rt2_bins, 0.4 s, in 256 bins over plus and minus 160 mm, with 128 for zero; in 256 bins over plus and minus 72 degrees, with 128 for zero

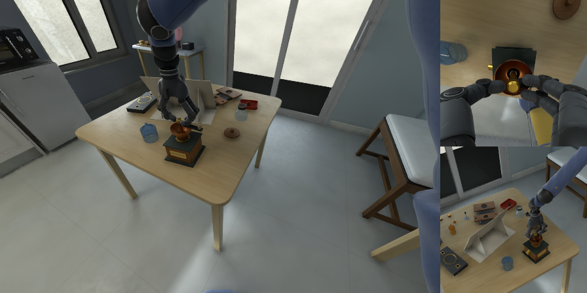R 698 144 181, 0 -1 -100, -36 -93 1, 28, tips 0 -26 159, 15 25 160, -15 24 160. Base. Camera 139 -4 554, 74 -2 -68, -3 -100 0

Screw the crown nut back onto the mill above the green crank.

0 127 128 128 129 128 210 208 128 128 128 128 128 128 128 128 128 128 128 128
